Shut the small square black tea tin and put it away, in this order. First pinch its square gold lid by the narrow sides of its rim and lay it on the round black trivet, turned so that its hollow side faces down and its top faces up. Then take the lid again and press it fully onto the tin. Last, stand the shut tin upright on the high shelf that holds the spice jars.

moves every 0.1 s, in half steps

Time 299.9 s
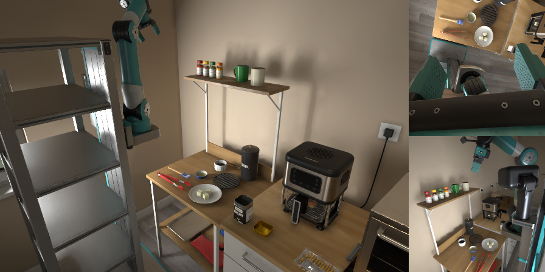C523 R428513618543587524588465467094e414505551

hold
R500504500
R500510500e500510500
R500516500e500518500
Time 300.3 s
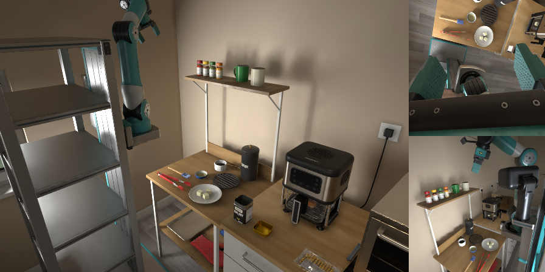C523 R428515618543587524588465468094e414506551

hold
hold
hold
hold
hold
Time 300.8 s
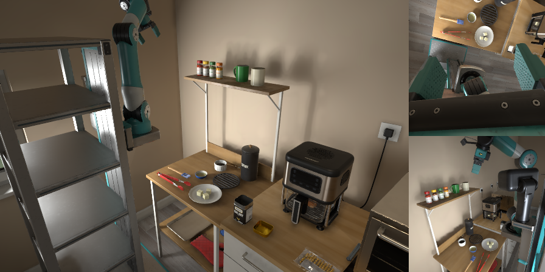C523 R428516618543587524588465467094e414507551

R501504502498502501500
R504514503496504506500
R509530505493510514500
R514546507490516522500
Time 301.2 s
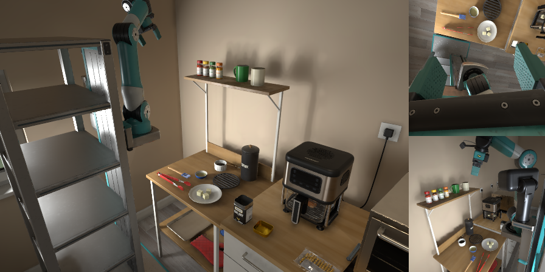C523 R429519619540589521588468465094e414507551

R520560510489524529500
R527574511490532536500
R536584512491538542500
R547592511494544545500
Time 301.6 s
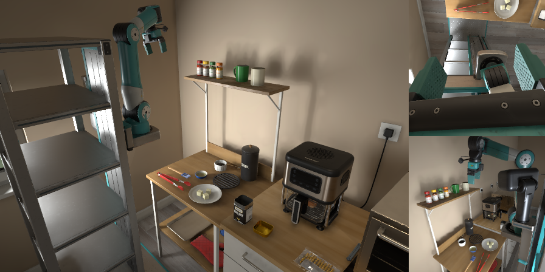C523 R436536621516599506583490445094e414507553

R557596509499552545500e505500511
R568600504505558544500e507500510
R580600496510564540500e511502510
R588600485513566532500
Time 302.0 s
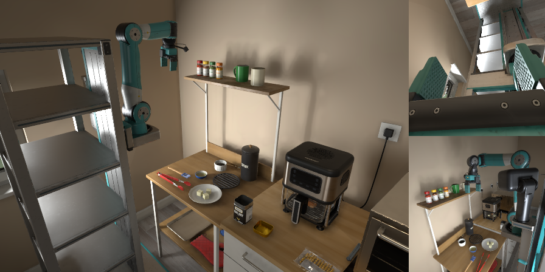C523 R449554622490599508557512419094e417507556

R593600472513568523500
R592598457512566516500
R589596445510564511500
R577588438507558506500
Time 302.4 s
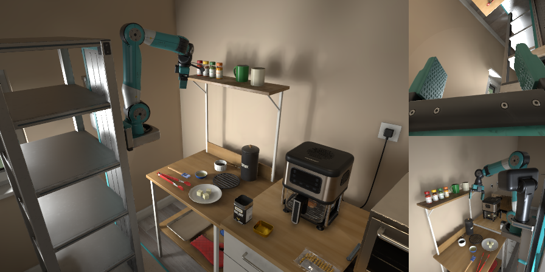C523 R469577612484596524507526404094e420507557

R563576433505550502500
R551566434502544499500
R535552444499534498500
R522536461499522498500
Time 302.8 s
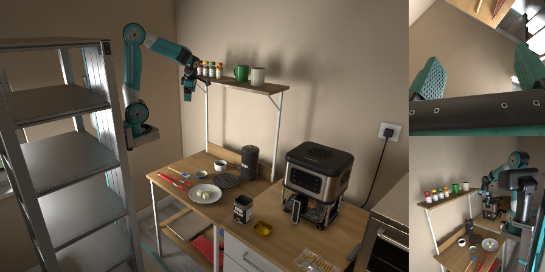C523 R479590600491595530479527406094e422508557

R511520477499512498500
R505506491
hold
hold
hold
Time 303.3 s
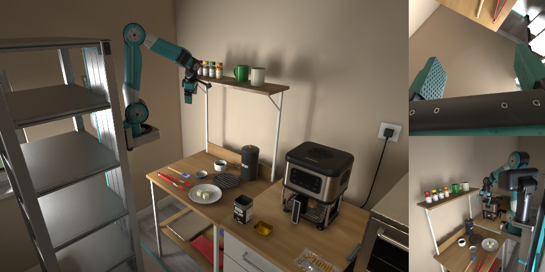C523 R480592598493595530476527407094e422508556

hold
R502502499
R514506498499504498500
R532514494499508498500
R558526488498512496500
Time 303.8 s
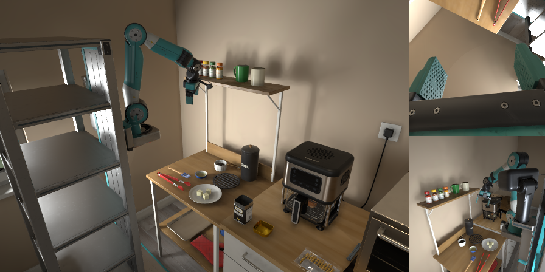C523 R483593597494595529474527407094e424508557

R579538481499516494500
R591546473498518492500
R593550468496520491500
R595554462496520491500
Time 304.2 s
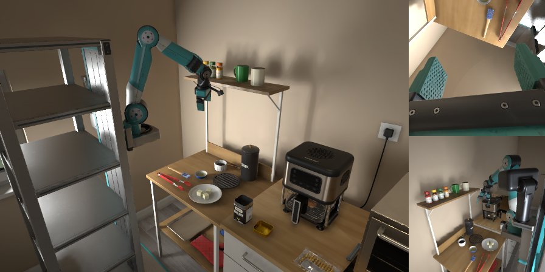C523 R498601593501596529465527410094e439511559

R591556458496518491500
R587560450493518490500
R582562448491518491500
R576562445491518491500
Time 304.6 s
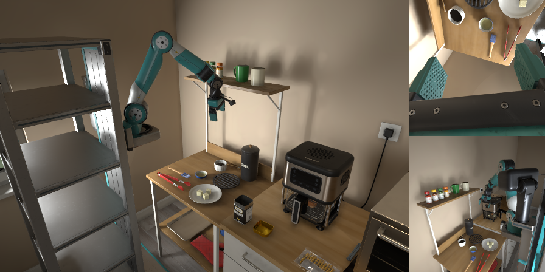C523 R517613584510597524455526414094e454517559

R576566440491516491500
R570566436491516491500
R563568433489516490500
R559572428487516491500
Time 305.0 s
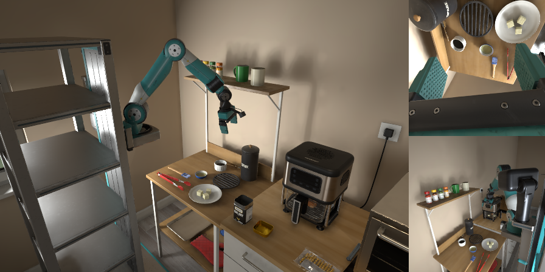C523 R531626571518597517447524419094e468525557

R552572427488514493500
R547572425488512493500
R541572423488512493500
R535576419485512492500
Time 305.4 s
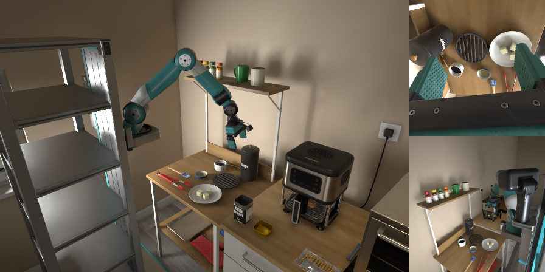C523 R543644554524597505440519423094e480536552

R529574420486512493500
R525578416484510494500
R521576417484510494500
R512576417482508495500
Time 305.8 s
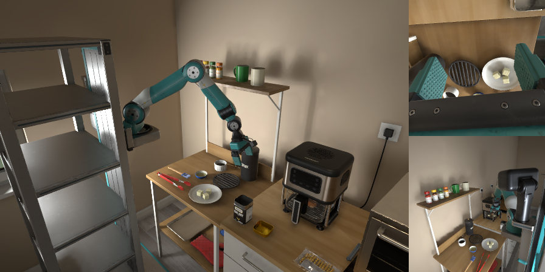C523 R548659537528596493435513426094e489548547

R507578415482508495500
R500578416483508497500
R494578417483508497500
R489576419483508497500
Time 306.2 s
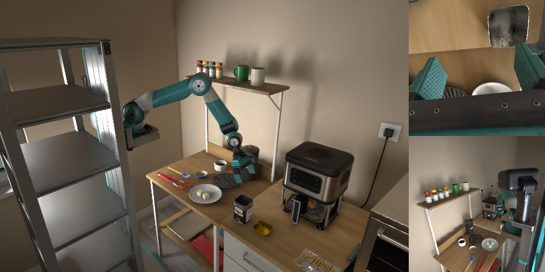C523 R549673522529594481431507428094e495562540

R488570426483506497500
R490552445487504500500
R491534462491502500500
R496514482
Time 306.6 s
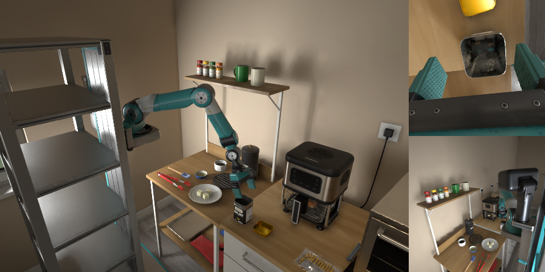C523 R547687508529591470429500430094e498573535

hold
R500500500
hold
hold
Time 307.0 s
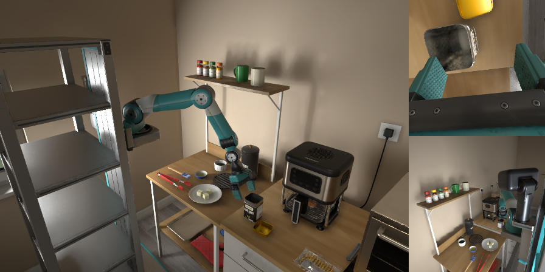C523 R546688507530591470428500430094e498573535

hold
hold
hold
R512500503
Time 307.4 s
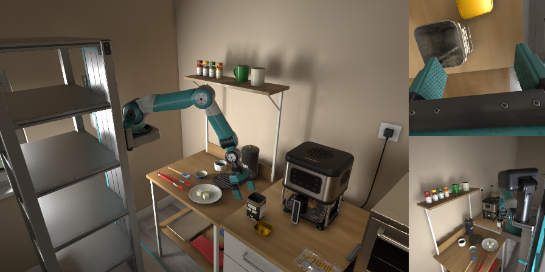C523 R546688507530591470428500430094e498573535

R527502505
R549506510
R563508512
R561518513498498501500
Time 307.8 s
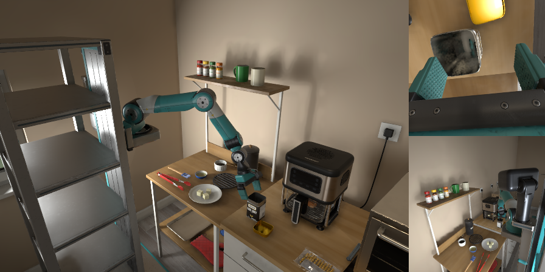C523 R554688508530591470428500430094e500579537

R546526509
R528534507
R512536503
R502532499
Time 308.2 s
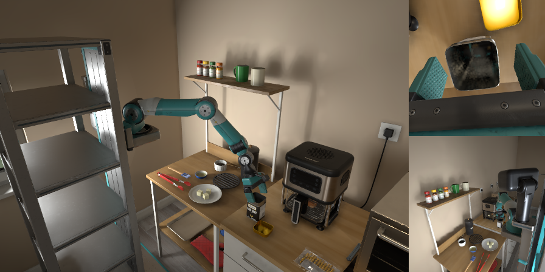C523 R562695510529591469429499430094e501589539

R500522500
R500510500
hold
hold
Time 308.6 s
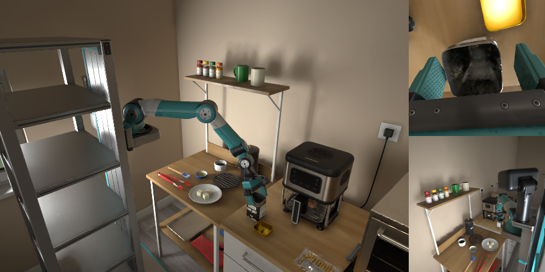C523 R562698510529591469429499430094e501592539

R497500499500500500495
hold
hold
R500498500500500500495
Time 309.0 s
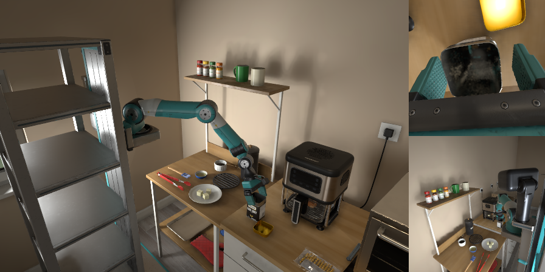C523 R562698510529591469429499430089e501592539

hold
R500500500500500500495
hold
R500500500500500500495
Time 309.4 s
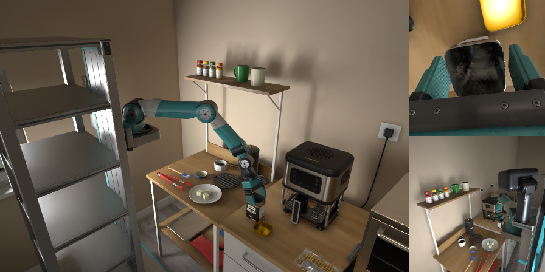C523 R562698510529591469429499430079e501592539

hold
R500500500500500500495
hold
R500500500500500500495
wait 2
R502494504
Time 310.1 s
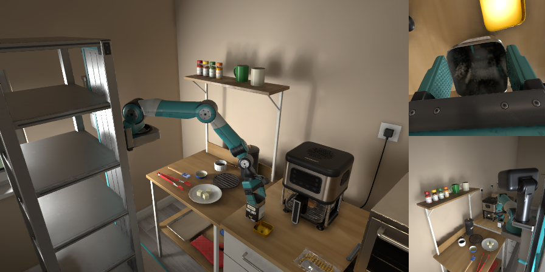C523 R562698510529591469429499430073e501592539

R505488506
R516480521
R527480534
R539486550
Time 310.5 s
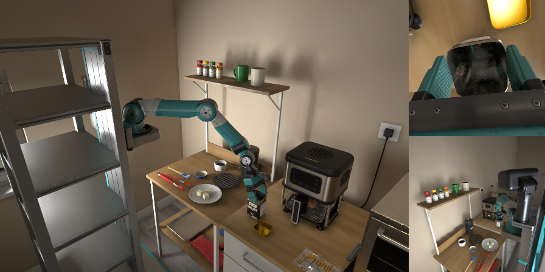C523 R565695514529591469429499430073e502591541

R543496555
R535508546
R525514530
R512516516
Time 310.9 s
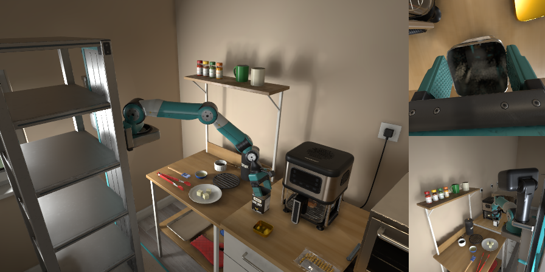C523 R572697523529591469429499430073e503598548

R505512506
hold
hold
hold
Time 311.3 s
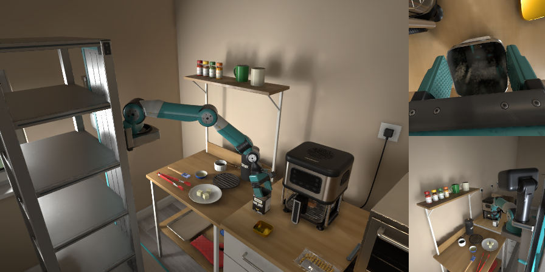C523 R573698524529591469429499430073e502600549

R500502500500500500521
hold
hold
hold
R500496500
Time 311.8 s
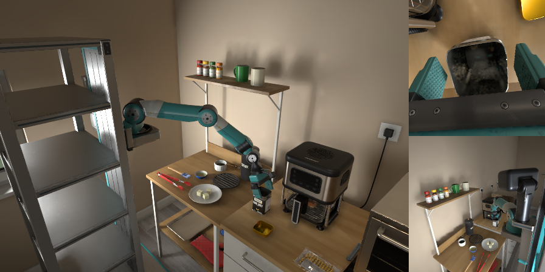C523 R573699524529591469429499430094e502601549

R500488500
R499474498499500498500
R496452491496500495500
R491430480494498492500
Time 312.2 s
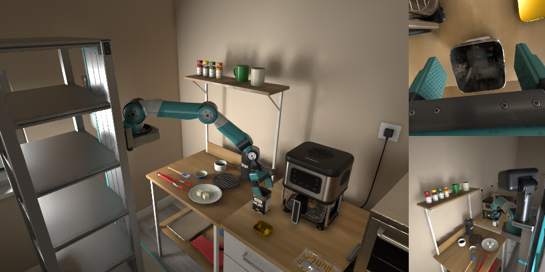C523 R573693523531590468429500430094e503595549

R481424460488498488500
R474432439483498483500
R465456421479496479500
R461484412479496479500
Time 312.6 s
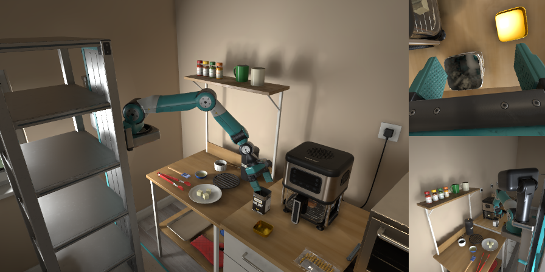C523 R568680511542582460431500428094e501579544

R464522418479496479500
R469552429479498479500
R475580447479498479500
R485590463480496476500
